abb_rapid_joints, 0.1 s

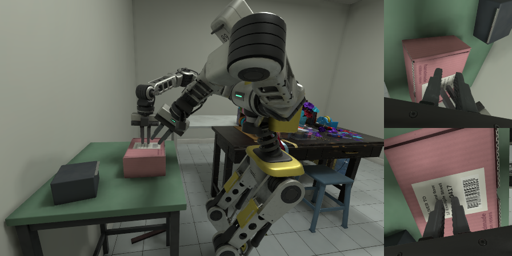R joints 105 6 -113 71 -70 74 -36, 506 -4 908, 3 0 -100, -99 -10 -3, 13. L joints 122 47 -123 132 -119 54 4, 438 122 961, 58 -22 -78, 81 3 59, 20. Torso joints 361. Base. Camera 359 728 1169, -7 -96 -26, -100 6 4
T_ROB_R: MoveAbsJ [104.7,6.2,-113.3,71.3,-69.9,74.0,-36.4], vmax, fine, tool0;
T_ROB_R: g_MoveTo 12.6;
T_ROB_L: MoveAbsJ [122.1,47.0,-122.9,132.3,-118.9,53.6,4.4], vmax, fine, tool0;
T_ROB_L: g_MoveTo 20.2;
Set_torso [361.4];
Set_base [0.0,0.0,0.0];

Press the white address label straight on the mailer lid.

T_ROB_R: MoveAbsJ [104.7,7.7,-114.1,76.4,-71.1,72.0,-33.1], vmax, fine, tool0;
T_ROB_L: MoveAbsJ [127.4,52.8,-124.6,125.6,-99.6,54.3,-16.8], vmax, fine, tool0;
T_ROB_L: g_MoveTo 56.1;
